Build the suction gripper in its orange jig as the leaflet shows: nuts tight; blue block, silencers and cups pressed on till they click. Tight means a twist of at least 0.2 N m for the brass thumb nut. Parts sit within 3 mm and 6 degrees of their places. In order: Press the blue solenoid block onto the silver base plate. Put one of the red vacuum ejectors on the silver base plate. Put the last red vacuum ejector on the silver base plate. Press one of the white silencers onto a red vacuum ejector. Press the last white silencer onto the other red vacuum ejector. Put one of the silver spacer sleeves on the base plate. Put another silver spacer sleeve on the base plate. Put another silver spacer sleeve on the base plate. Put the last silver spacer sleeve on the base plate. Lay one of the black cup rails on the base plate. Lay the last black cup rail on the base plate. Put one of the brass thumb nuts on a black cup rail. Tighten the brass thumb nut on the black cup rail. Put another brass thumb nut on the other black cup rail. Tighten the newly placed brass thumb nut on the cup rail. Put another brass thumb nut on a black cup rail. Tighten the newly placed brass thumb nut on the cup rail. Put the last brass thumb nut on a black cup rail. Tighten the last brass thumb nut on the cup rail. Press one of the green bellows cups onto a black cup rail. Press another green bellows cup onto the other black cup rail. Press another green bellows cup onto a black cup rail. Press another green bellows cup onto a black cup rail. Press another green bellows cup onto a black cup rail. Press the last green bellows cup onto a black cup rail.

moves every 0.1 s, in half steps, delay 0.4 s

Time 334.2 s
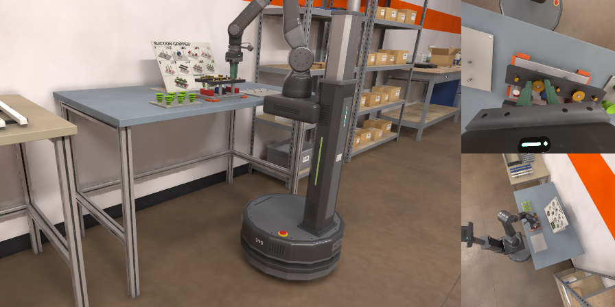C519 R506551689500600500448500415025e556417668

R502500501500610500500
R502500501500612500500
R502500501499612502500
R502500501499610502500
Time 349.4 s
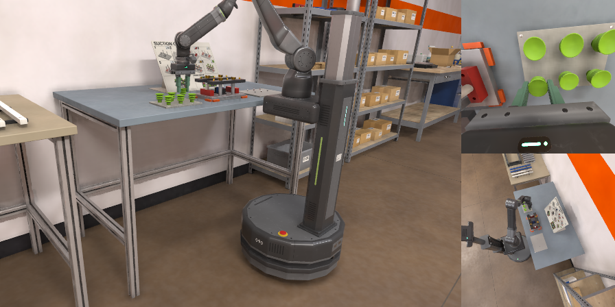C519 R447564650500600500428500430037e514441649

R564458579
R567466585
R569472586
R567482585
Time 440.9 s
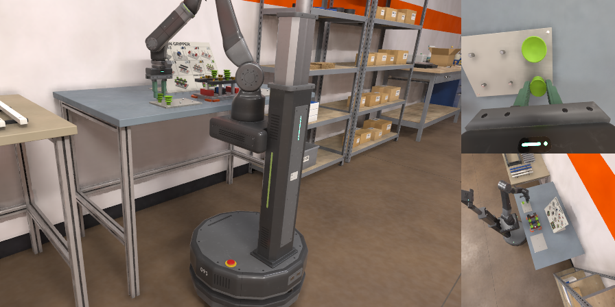C519 R423569628500600500428500431031e478439607

R518440522
R530446539
R542454554
R554464571
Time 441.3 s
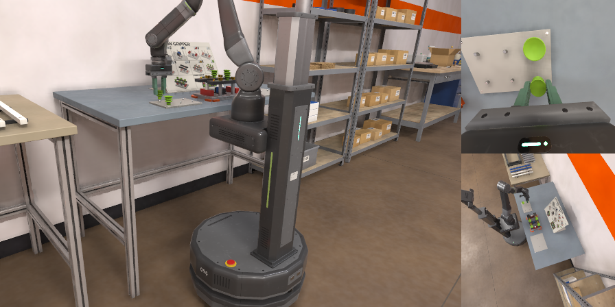C519 R423564628500600500428500431031e483437607

R562472582501500498500
R566476587
R565478586
R565480584
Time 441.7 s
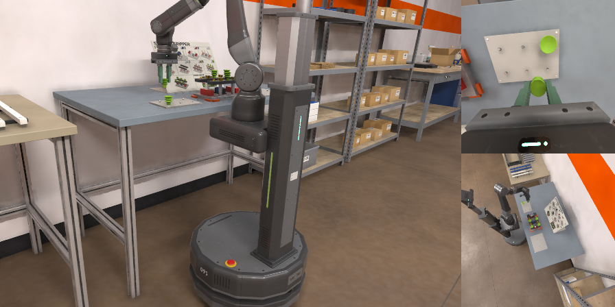C519 R429552636499600499428499431030e495433608

R565480586
R562480582
R557482575
R550486565
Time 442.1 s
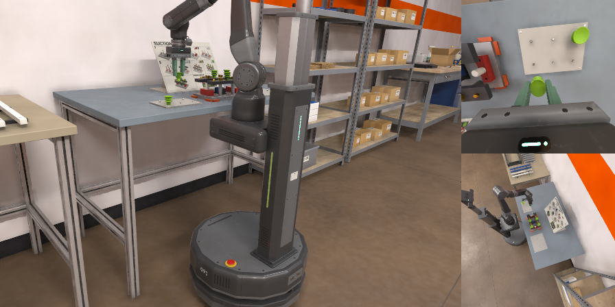C519 R443546654499600499428499431030e503432612

R543490557
R533496546
R524498532
R516500521
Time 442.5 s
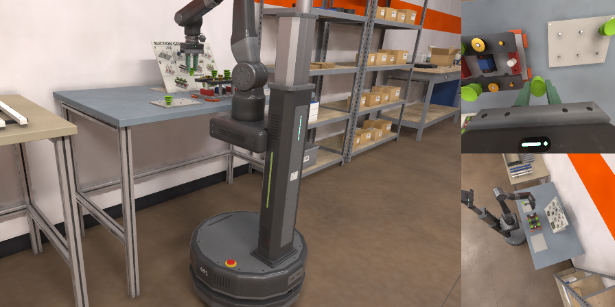C519 R456542671499600499428499431030e507431615

R512500512
R507500508
hold
R502504501
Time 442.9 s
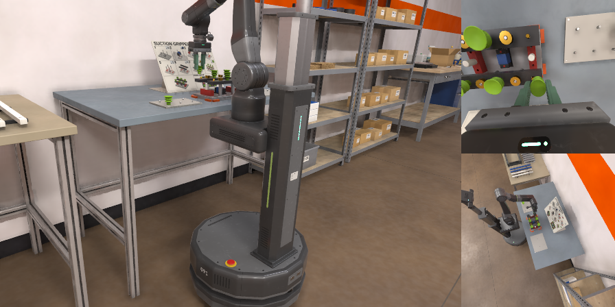C519 R463541681500600499428499431030e508432618

R501508498
R501508498
hold
R500502500
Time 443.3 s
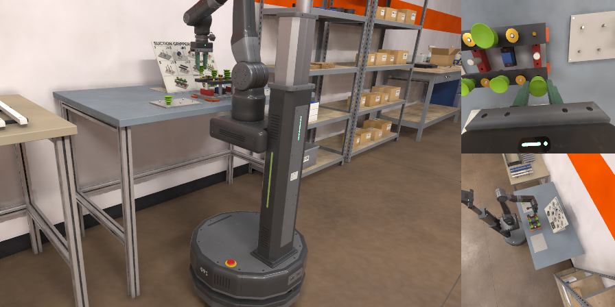C519 R465541683500600500428500431035e507432619

hold
hold
hold
hold
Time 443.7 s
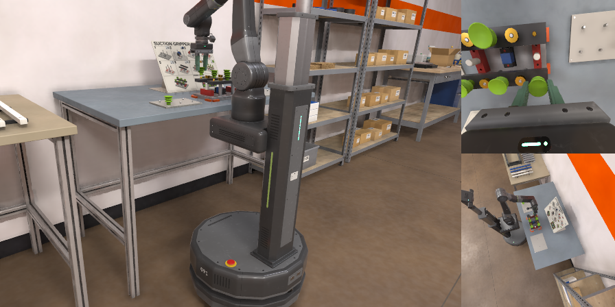C519 R465543683500600500428500431036e507432619

hold
R499500497
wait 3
R501504498
R501508498
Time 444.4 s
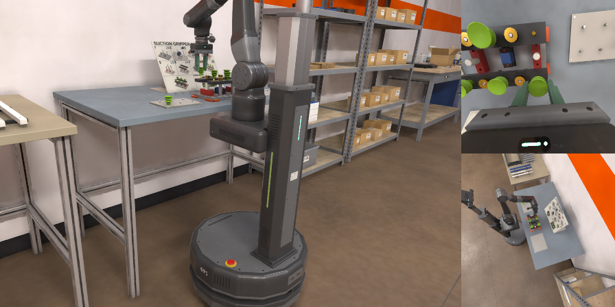C519 R465543683500600500428500431037e507432619

R501510498
R501512498
R501514498
R501518498
R501522498
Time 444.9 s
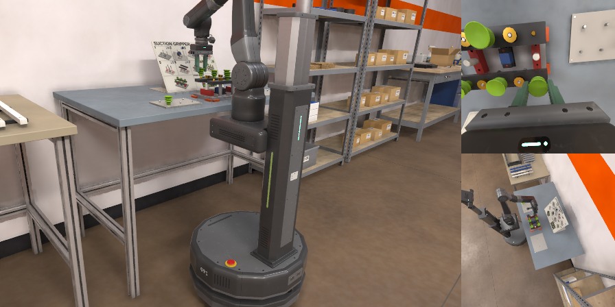C519 R465544683500600500428500431037e506432620

R501526498
R501522498
R501516498
R501508498
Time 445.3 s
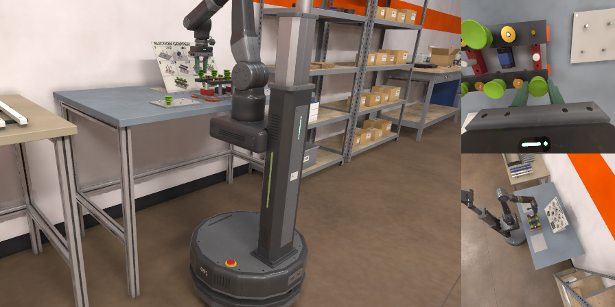C519 R465546683500600500428500431037e505432621

R501498498
R501496498
hold
hold
R501496498500500500515
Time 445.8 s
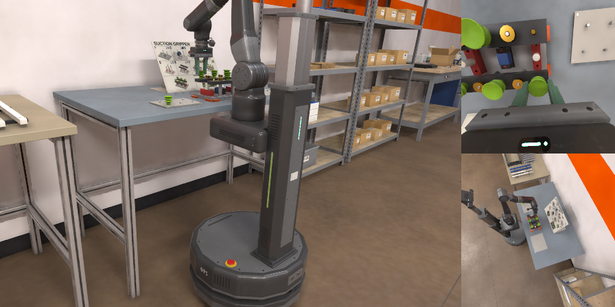C519 R465547683500600500428500431037e505432621

hold
hold
hold
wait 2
R501486498
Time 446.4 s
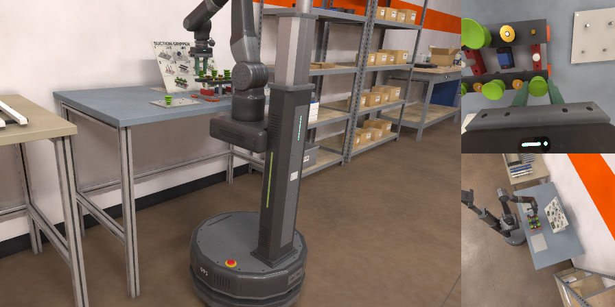C519 R465547683500600500428500431043e505432621

R501460498
R499452493
R494466481
R486484466
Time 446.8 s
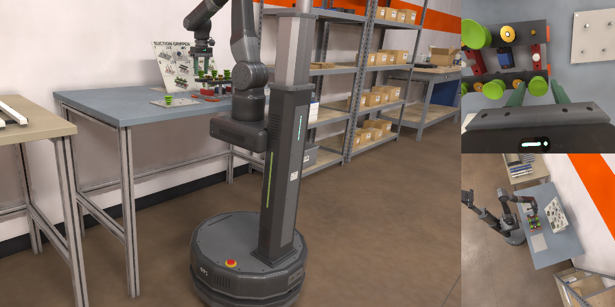C519 R465547683500600500428500431052e505432621

R480498450
R473504433
R467508419
R463510412
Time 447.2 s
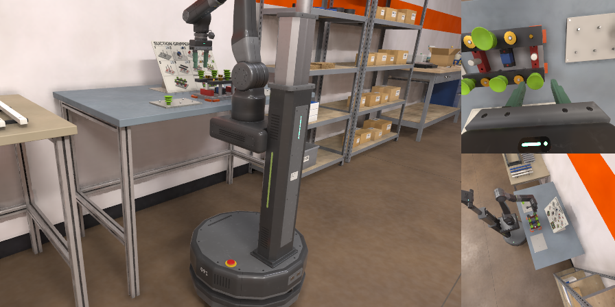C519 R464538681500600500428500431052e509431617

R462514410
R462514410
R461514412
R461516412
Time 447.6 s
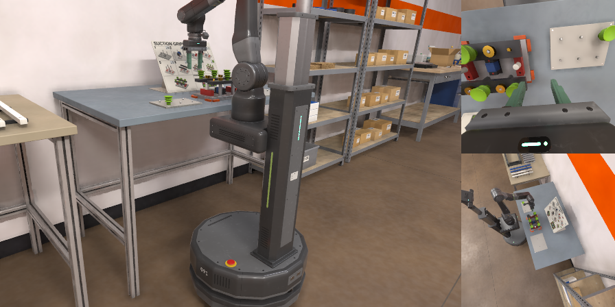C519 R457540665500600500428500431052e512430611

R460518409
R463520412
R465520418
R468524426
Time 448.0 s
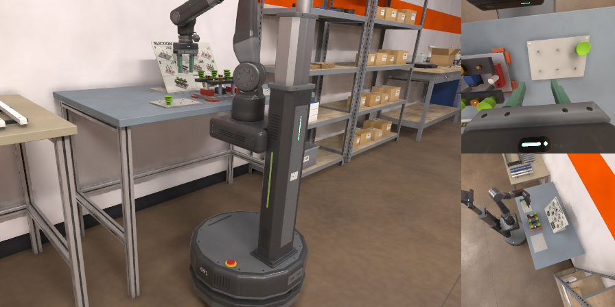C519 R449543646500600501428501431052e513430607

R472528435
R478534449
R484536461
R487536471
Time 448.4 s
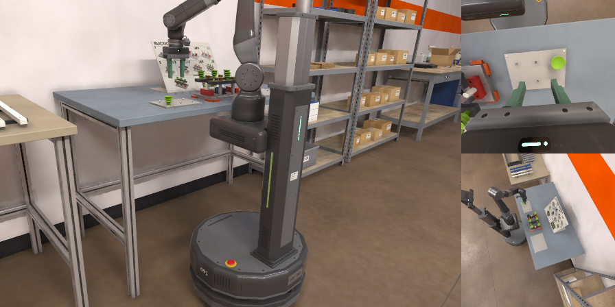C519 R441547627500600501428501431052e510430605

R491534482
R496528489
R498520495
R501512498
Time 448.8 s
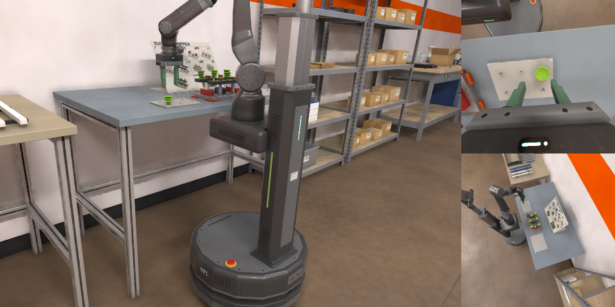C519 R436554617500600500428500431052e503431603

R502506501
R502502501
hold
hold
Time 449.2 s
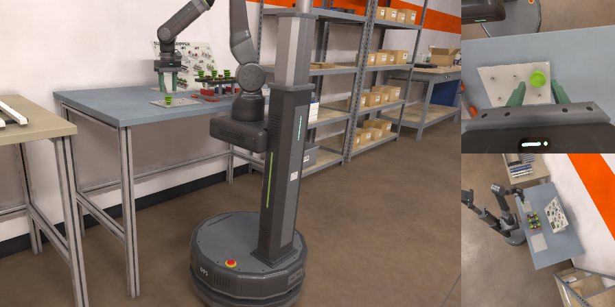C519 R435560615500600500428500431052e496433602

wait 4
R501500503
hold
hold
hold
R504522502
R504542502
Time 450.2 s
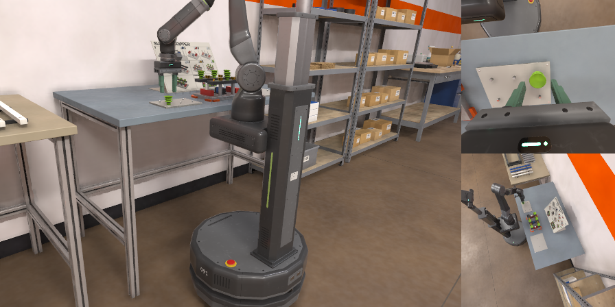C519 R435561615500600500428500431052e496433602

R501540503
R500526500
R502514501
hold
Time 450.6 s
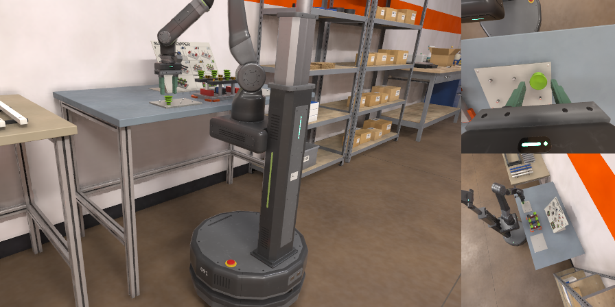C519 R436564615500600500428500431052e494433602

hold
hold
R502498501500500500476
hold
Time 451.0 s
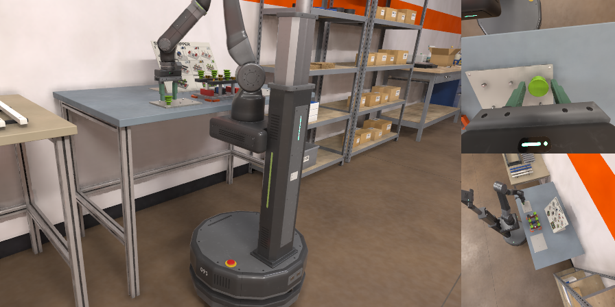C519 R435569615500600500428500431052e488435602

hold
hold
hold
hold
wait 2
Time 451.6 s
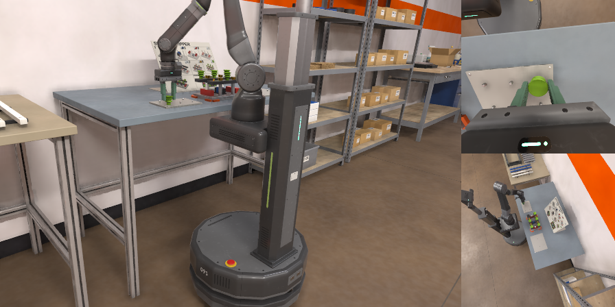C519 R435569615500600500428500431037e488435602

R500474500499500502496
R502446501
R513436511
R522440522
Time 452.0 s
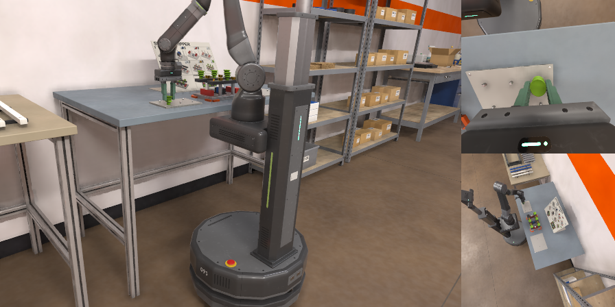C519 R435569615500600500428500431031e488435602

R533448537
R547456550
R560464563
R569470572
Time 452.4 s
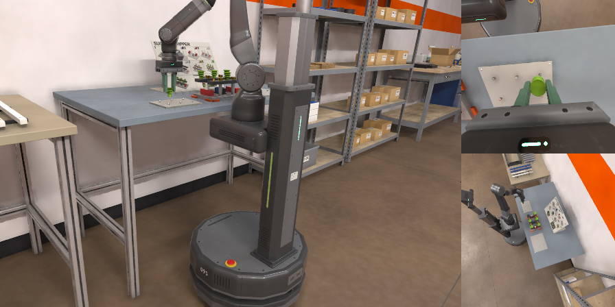C519 R437558617499600500428499431030e497433603

R573476579
R573478579
R573480579
R572482576
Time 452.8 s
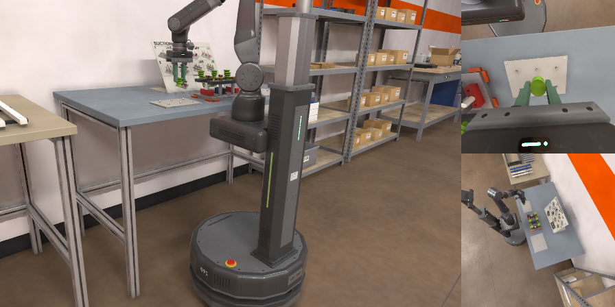C519 R447549628499600499428498431030e512430605

R568482574
R564482570
R555486561
R547492550
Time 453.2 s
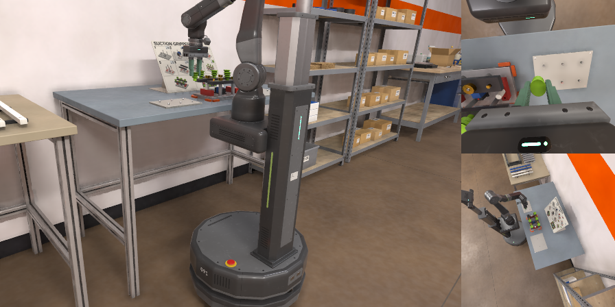C519 R463544645499600499428498431030e523430603

R536496540
R527498531
R519500521
R513502513
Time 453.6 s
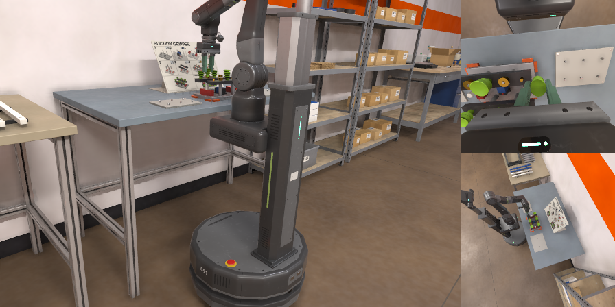C519 R476541659499600499428498431030e526430601

R507502508501500498500
hold
R502504501
R500508500
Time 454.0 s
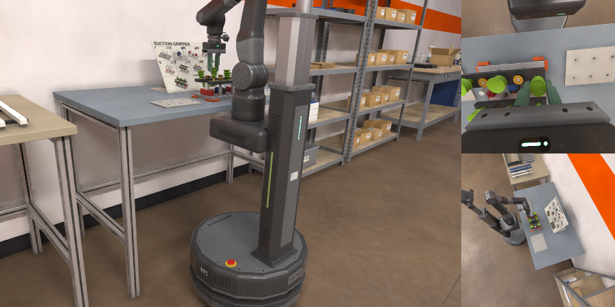C519 R481541665499600499428499431031e524430602

R500508500
hold
R500502500
hold
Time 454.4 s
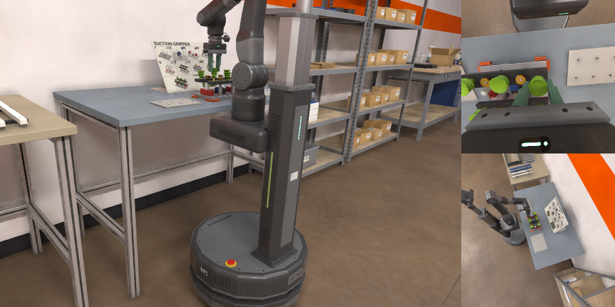C519 R482542666500600500428500431035e524430602

hold
R500500500
hold
hold
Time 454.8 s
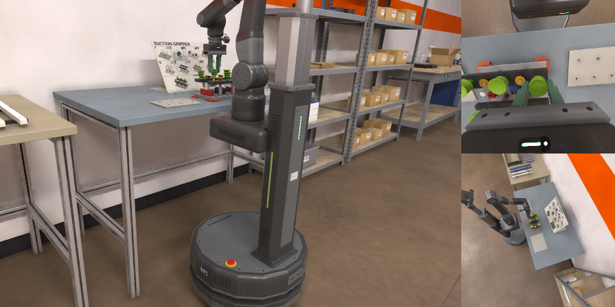C519 R482543666500600500428500431037e523430603

hold
hold
R498500499
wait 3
R501504498
R501508498
R500512500
R500512500
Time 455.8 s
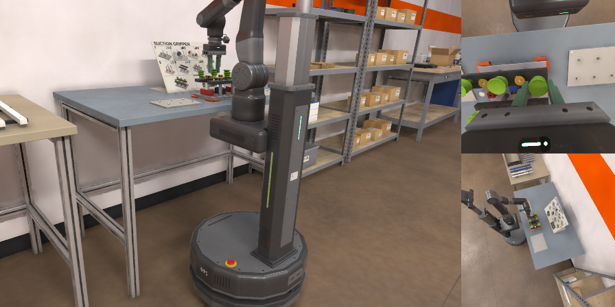C519 R482543666500600500428500431037e523430603

R500516500
R499518497
R499522497
R499526497
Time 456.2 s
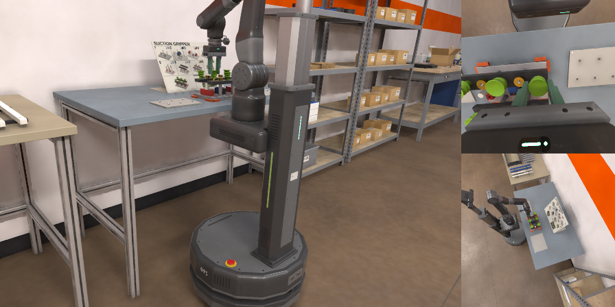C519 R482545665500600500428500431037e522430604

hold
R501516498
R501506498
R501498498
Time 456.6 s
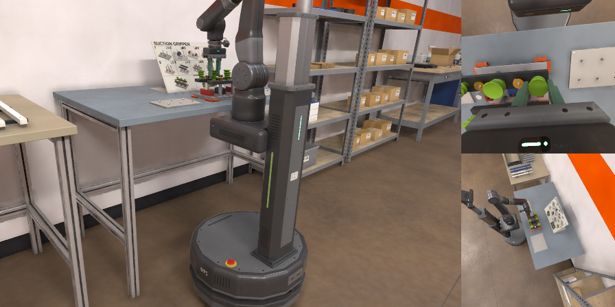C519 R482547666500600500428500431037e521430605

R501496498
hold
hold
R501500498500500500500
hold
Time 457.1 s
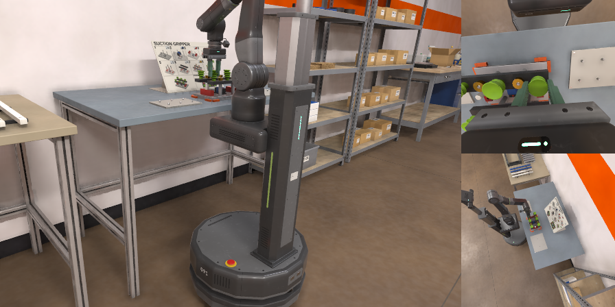C519 R482547666500600500428500431037e521430605

hold
hold
R501500498500500500517
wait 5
R499492502
R499474502
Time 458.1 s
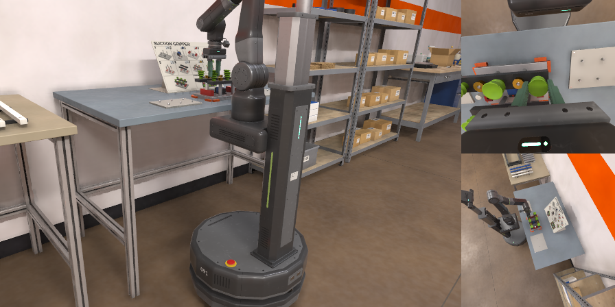C519 R482547666500600500428500431037e521430605

R500456500
R501442498
R500434504
R503430521
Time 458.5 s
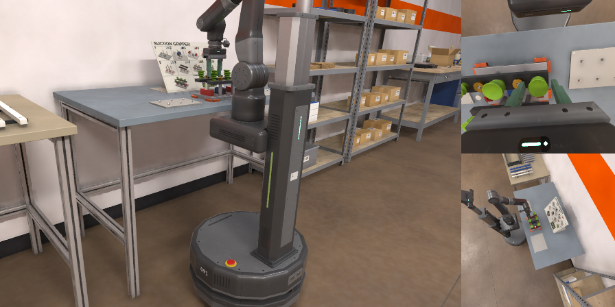C519 R482547665500600500428500431054e521430605

R505434540
R506444555
R505456556
R505470545
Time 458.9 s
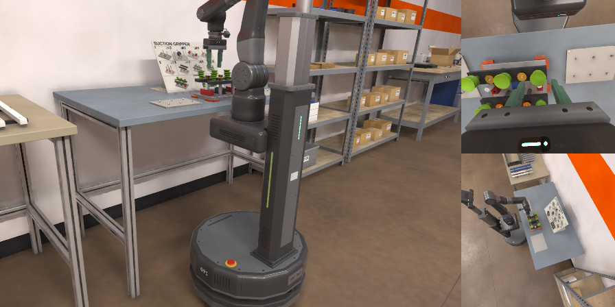C519 R482535666500600500428500431054e527430599

R502482528
R501492512
hold
hold
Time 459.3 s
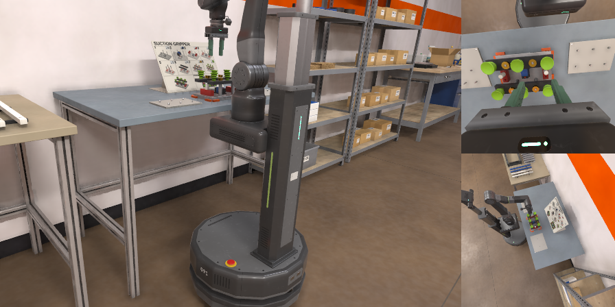C519 R483522676499600500428500431054e525430601

hold
hold
hold
hold
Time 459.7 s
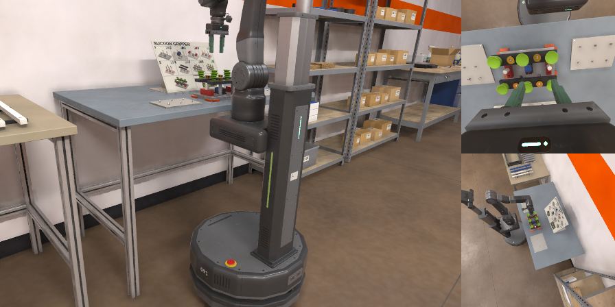C519 R484520680500600500428500431054e523430602

hold
hold
hold
hold
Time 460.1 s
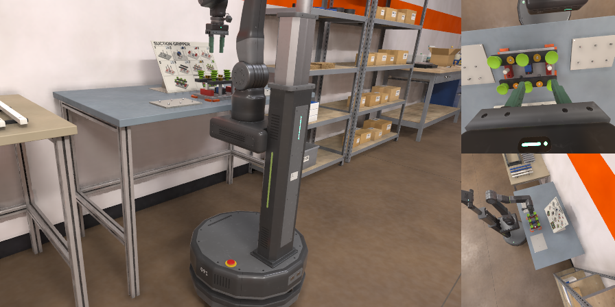C519 R484520680500600500428500431054e523430602

hold
hold
hold
hold
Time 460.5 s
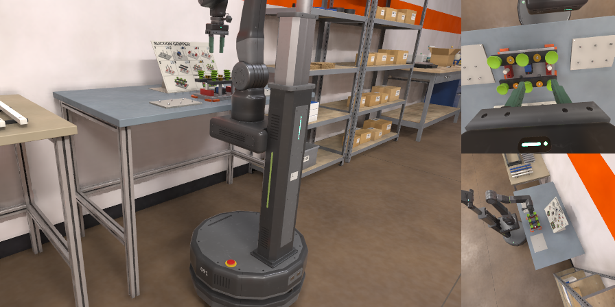C519 R484520680500600500428500431054e523430602

done
